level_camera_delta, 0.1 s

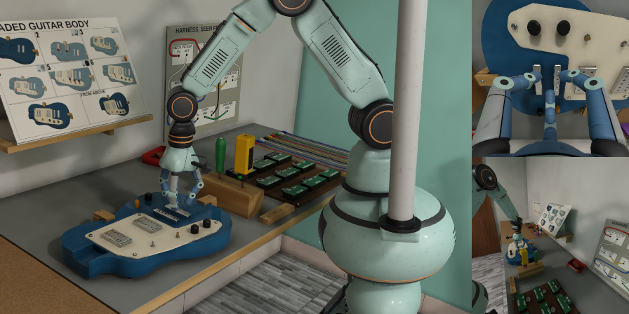R -103 572 1209, 0 100 -1, -93 -1 -37, 34, tips 0 -25 146, 22 12 147, -21 12 147. Base. Camera 626, 3 34 94, 100 -7 0

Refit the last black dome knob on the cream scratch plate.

R470500538501500500501t500500500i500500500m500500500 B500500500
